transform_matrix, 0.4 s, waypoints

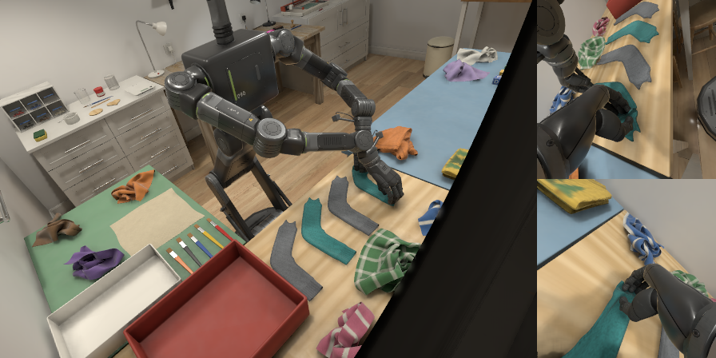R 560 137 814, 0 0 -100, 100 5 0, 16, tips 17 40 119, 21 68 123, 4 73 123, -12 76 122, -27 78 109. L 390 212 814, 0 -1 -100, -57 82 -1, 12, tips 17 -42 118, 21 -66 123, 4 -73 124, -12 -76 122, -27 -78 109. Base. Camera 944 -614 1619, -63 44 -64, 67 72 -17
right matrix: -0.053 0.999 0.004 0.560 0.999 0.053 -0.004 0.137 -0.004 0.003 -1.000 0.814; gripper: 0.016; thumb: 0.017 0.040 0.119; index: 0.021 0.068 0.123; middle: 0.004 0.073 0.123; ring: -0.012 0.076 0.122; little: -0.027 0.078 0.109
left matrix: -0.819 -0.574 0.002 0.390 -0.574 0.818 -0.006 0.212 0.002 -0.006 -1.000 0.814; gripper: 0.012; thumb: 0.017 -0.042 0.118; index: 0.021 -0.066 0.123; middle: 0.004 -0.073 0.124; ring: -0.012 -0.076 0.122; little: -0.027 -0.078 0.109
base: 0.000 0.000 0.000

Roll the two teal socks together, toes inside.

right matrix: -0.052 0.999 0.002 0.556 0.999 0.052 -0.005 0.136 -0.005 0.001 -1.000 0.813; gripper: 0.005; thumb: 0.016 0.041 0.121; index: 0.020 0.061 0.124; middle: 0.004 0.063 0.124; ring: -0.012 0.064 0.122; little: -0.027 0.065 0.109
left matrix: -0.819 -0.574 0.000 0.393 -0.574 0.819 -0.005 0.208 0.003 -0.004 -1.000 0.813; gripper: 0.011; thumb: 0.016 -0.034 0.122; index: 0.021 -0.065 0.124; middle: 0.004 -0.068 0.125; ring: -0.012 -0.069 0.122; little: -0.027 -0.071 0.109
